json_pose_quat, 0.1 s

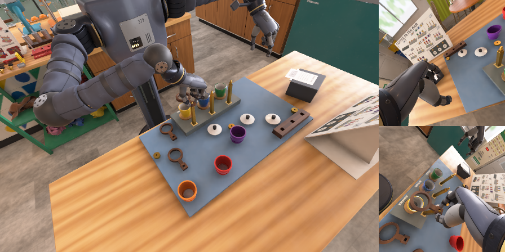R 481 -15 158, 7 -9 -99, 4 100 -9, 9, tips 15 30 124, 15 62 125, 6 45 63, -10 43 56, -22 42 51. L 470 361 195, 0 0 -100, -100 0 0, 41, tips 15 -8 124, 15 -85 126, 7 -44 74, -10 -41 66, -21 -39 59. Base. Camera 860 -269 589, -54 32 -78, 61 78 -10
{"right": {"position": [0.481, -0.015, 0.158], "rotation": [0.037, 0.018, 0.998, -0.046], "gripper": 0.009, "thumb": [0.015, 0.030, 0.124], "index": [0.015, 0.062, 0.125], "middle": [0.006, 0.045, 0.063], "ring": [-0.010, 0.043, 0.056], "little": [-0.022, 0.042, 0.051]}, "left": {"position": [0.470, 0.361, 0.195], "rotation": [0.000, 0.708, -0.706, 0.001], "gripper": 0.041, "thumb": [0.015, -0.008, 0.124], "index": [0.015, -0.085, 0.126], "middle": [0.007, -0.044, 0.074], "ring": [-0.010, -0.041, 0.066], "little": [-0.021, -0.039, 0.059]}, "base": [0.000, 0.000, 0.000]}

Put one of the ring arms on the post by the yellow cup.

{"right": {"position": [0.483, -0.018, 0.154], "rotation": [-0.003, 0.018, 1.000, 0.001], "gripper": 0.000, "thumb": [0.016, 0.043, 0.120], "index": [0.017, 0.049, 0.121], "ring": [-0.010, 0.044, 0.056], "little": [-0.021, 0.042, 0.051]}, "left": {"position": [0.470, 0.360, 0.195], "thumb": [0.015, -0.009, 0.124], "middle": [0.007, -0.044, 0.073], "ring": [-0.010, -0.041, 0.065]}}
